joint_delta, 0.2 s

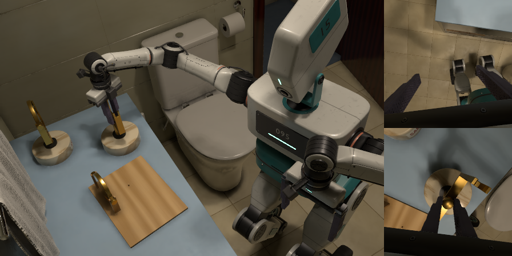R joints 120 86 -99 79 -92 110 -109, 364 -608 895, 0 0 -100, -98 -19 0, 25. L joints 148 49 -110 117 -46 97 -116, 312 204 1004, 0 0 -100, 0 -100 0, 128. Torso joints 207. Base. Camera 838 450 1928, -43 -55 -72, -71 70 -11

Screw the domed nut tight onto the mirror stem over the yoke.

R481499520499498502790475 B500500500
